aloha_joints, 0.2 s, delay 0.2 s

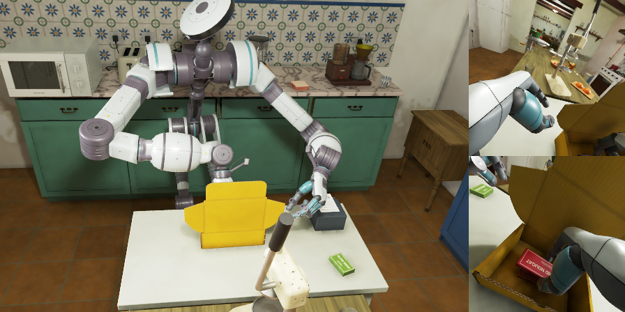R joints 105 35 -97 117 37 -82 98, 674 -12 66, -1 5 -100, 99 -15 -2, 28, tips 21 22 153, 23 84 155, 9 55 79. L joints 54 44 -22 104 69 -50 47, 782 189 163, 7 -79 -61, -100 -8 -1, 11, tips 22 -36 153, 24 -80 155, 8 -54 93. Torso joints 435. Base. Camera 1706 -340 1034, -81 26 -53, 28 96 4
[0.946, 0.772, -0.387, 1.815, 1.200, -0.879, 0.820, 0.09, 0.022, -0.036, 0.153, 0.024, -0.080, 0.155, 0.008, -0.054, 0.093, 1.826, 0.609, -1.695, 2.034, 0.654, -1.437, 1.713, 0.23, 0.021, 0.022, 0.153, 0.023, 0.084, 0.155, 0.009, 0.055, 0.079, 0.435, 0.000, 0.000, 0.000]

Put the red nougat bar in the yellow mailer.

[0.948, 0.770, -0.388, 1.810, 1.201, -0.880, 0.817, 0.09, 0.022, -0.036, 0.153, 0.023, -0.080, 0.155, 0.009, -0.054, 0.093, 1.803, 0.606, -1.709, 2.018, 0.620, -1.416, 1.726, 0.24, 0.021, 0.020, 0.153, 0.023, 0.085, 0.155, 0.009, 0.055, 0.079, 0.435, 0.000, 0.000, 0.000]
